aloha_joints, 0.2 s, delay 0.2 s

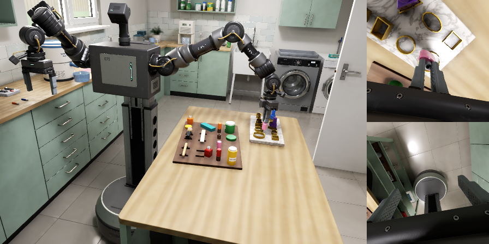R joints 132 -1 -127 67 -75 53 151, 586 -93 323, 0 0 -100, 0 -100 0, 110. L joints 10 125 -95 86 -7 39 22, 36 802 112, 0 -1 -100, 87 49 -1, 12. Torso joints 728. Base. Camera 1441 753 665, -88 -25 -40, -29 96 3
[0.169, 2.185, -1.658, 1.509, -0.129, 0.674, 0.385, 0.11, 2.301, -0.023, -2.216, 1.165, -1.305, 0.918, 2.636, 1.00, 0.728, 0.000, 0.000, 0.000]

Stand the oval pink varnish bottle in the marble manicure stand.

[0.283, 2.059, -1.813, 1.211, -0.105, 0.821, 0.387, 0.00, 2.300, -0.021, -2.217, 1.165, -1.304, 0.918, 2.634, 1.00, 0.728, 0.000, 0.000, 0.000]
